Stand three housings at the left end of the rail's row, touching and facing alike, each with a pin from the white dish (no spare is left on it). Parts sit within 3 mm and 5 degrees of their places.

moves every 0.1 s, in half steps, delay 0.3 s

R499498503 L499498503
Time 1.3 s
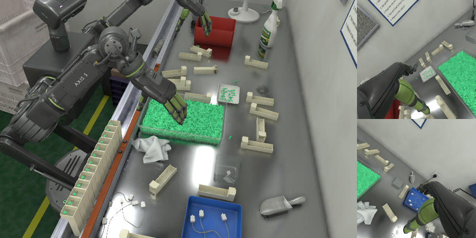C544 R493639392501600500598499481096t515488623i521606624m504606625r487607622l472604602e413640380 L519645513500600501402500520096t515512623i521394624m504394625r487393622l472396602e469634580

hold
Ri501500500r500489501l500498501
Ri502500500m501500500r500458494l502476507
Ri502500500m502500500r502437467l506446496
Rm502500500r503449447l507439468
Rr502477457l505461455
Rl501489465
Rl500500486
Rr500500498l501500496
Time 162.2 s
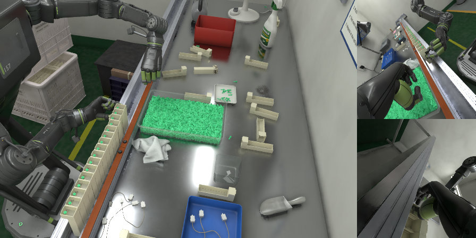C544 R454701456599495484516501599007t515536624i524559625m506558625r490541559l478540554e393673370 L476688487500600500519500598004t518467606i518439608m506457574r490460566l478461559e429643560

Rr500500502 L497496499
R482498502l500500501 L492482501
R460498506 L485464501
R448498508 L479448501
R445496507l501499501 L477440502
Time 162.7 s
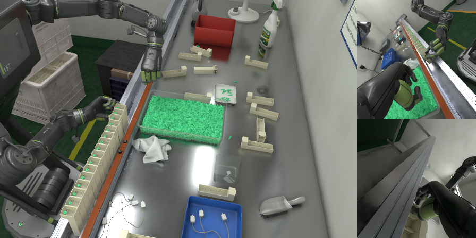C544 R454701456599495484516501599009t515535624i524559625m506559625r490540565l478540558e393673370 L476688487500600500519500598004t518467606i518439608m506457574r490460566l478461559e429643560

R451492492e486506490 L480448503
R458486472e484492474 L485460501
R464474445503502501500e472476451 L491478499
R466464421503504503500e458462430
R469458411502506506500e451450422 L497498499
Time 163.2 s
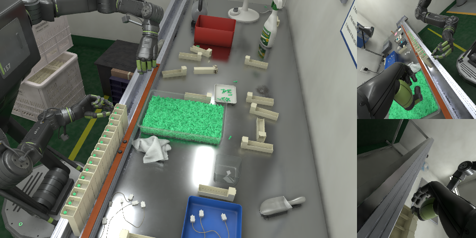C544 R441701457599495484516501599009t515535624i524559625m506559625r490540566l479539559e389677369 L472676488501600500519500598004t518467606i518439608m506457574r490460566l478461559e427638563

R472456410502506506500e444444424 L497498499
R492448418501508502500e449440435
R514442427501512502500e462442452
R535436437501516502500e480444467
R548432443501518502500e492446477
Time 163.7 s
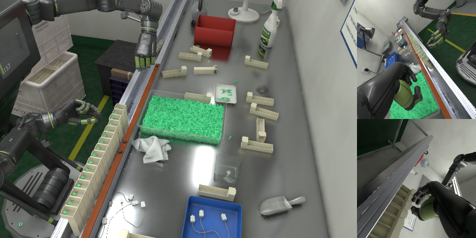C544 R433692437598499481519500598009t515535624i524559625m506559625r490540566l479539559e377666350 L471673488500600500519500598004t518467606i518439608m506457574r490460566l478461559e427637564

R548438451503516509500e498444482
R539448461505512521500
R525462474509504537500
R512476487513498548500
R508484493515498554500e499422490
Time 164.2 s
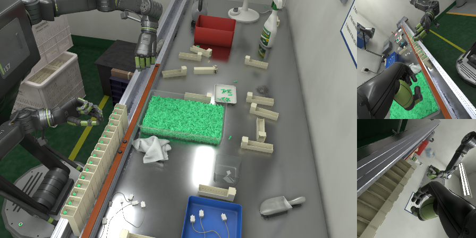C544 R442675419595504468532500595009t515535624i524559625m506559625r490540566l479539559e371650341 L471673488500600500519500598004t518467606i518439608m506457574r490460566l478461559e427637563

R508488493515498554500e501416497 Le501502497
R508490493515496554500e497420499
R507490495515496550500e503428508
R507490495515496548500e506436511
R506490494514498546500e509440514
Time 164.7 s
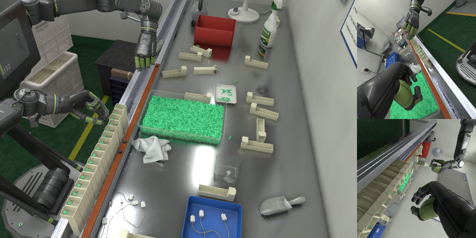C544 R447670415584546471531503595009t515535624i524559625m506559625r490540566l479539559e370630338 L471673488500600500519500598004t518467606i518439608m506457574r490460566l478461559e427637564

R509490495513498544500e516454516
R509492495513498544500e522482514
R509494497513498544500e527508510
R509494495514496546500e536526513
R511494494515494554500e550526521
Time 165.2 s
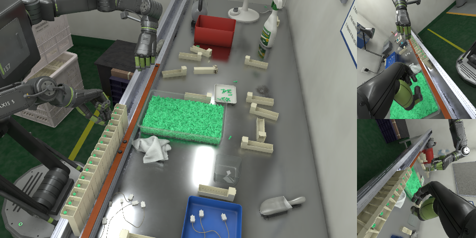C544 R449669414556581482526504597009t515535624i524559625m506559625r490540566l479539559e371613340 L471673488500600500519500598004t518467606i518439608m506457574r490460566l478461559e427637563

R511492496517494553500
R510492499513496544500
R504496499508498529500
hold
R497498499501500502500
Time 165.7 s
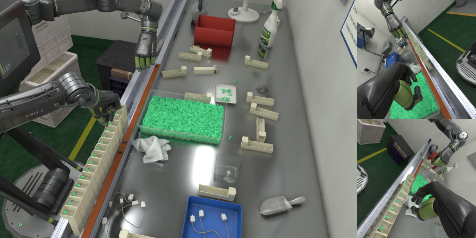C544 R451668413518598494521502598009t515535624i524559625m506559625r490540566l479539559e382617345 L471673488500600500519500598004t518467606i518439608m506457574r490460566l478461559e427637564

hold
hold
hold
hold
hold
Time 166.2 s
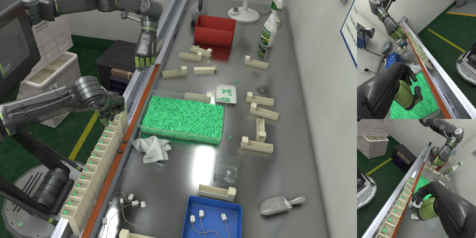C544 R451668412501600500519500598009t515535624i524559625m506559625r490540566l479539559e386618347 L471673488500600500519500598004t518467606i518439608m506457574r490460566l478461559e427637564

R497498503
hold
R498498501
hold
hold
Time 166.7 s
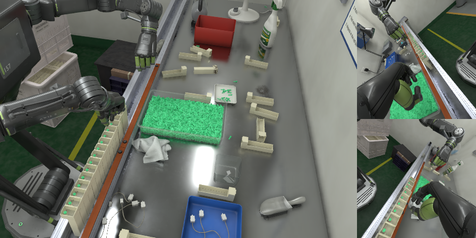C544 R451668413501600500519500598009t515535624i524559625m506559625r490540566l479539559e386618347 L471673488500600500519500598004t518467606i518439608m506457574r490460566l478461559e427637564

hold
hold
hold
hold
hold
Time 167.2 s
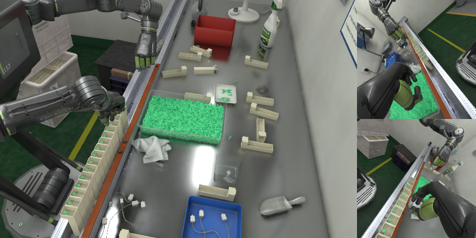C544 R451668413501600500519500598009t515535624i524559625m506559625r490540566l479539559e386618348 L471673488500600500519500598004t518467606i518439608m506457574r490460566l478461559e427637564

hold
hold
hold
hold
hold
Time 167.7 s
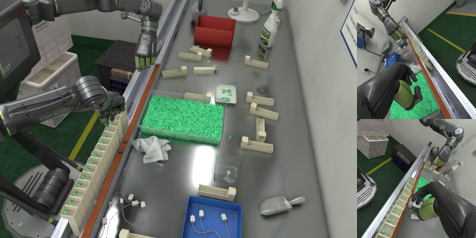C544 R451668413501600500519500598009t515535624i524559625m506559625r490540566l479539559e386618348 L471673488500600500519500598004t518467606i518439608m506457574r490460566l478461559e427637564

done
